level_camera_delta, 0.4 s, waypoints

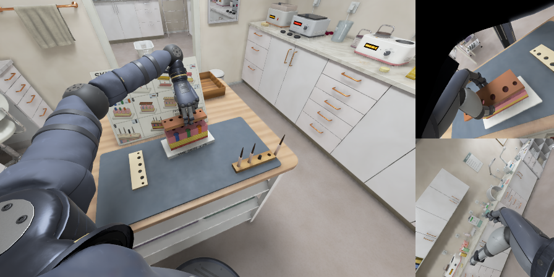R 567 34 17, 59 0 81, 80 11 -59, 96, tips 15 -12 123, 21 106 124, 4 106 125, -13 107 122, -28 104 102. L -90 404 493, -1 100 -1, -45 0 89, 48, tips 15 -13 125, 24 -76 125, 6 -76 125, -10 -43 56, -22 -42 51. Base. Head 25 47. Camera 557, 0 73 69, 100 0 0

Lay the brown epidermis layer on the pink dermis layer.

R500500499 L500503499500500500485t502467492i499517497m499517495r500500500l501501501 E499500
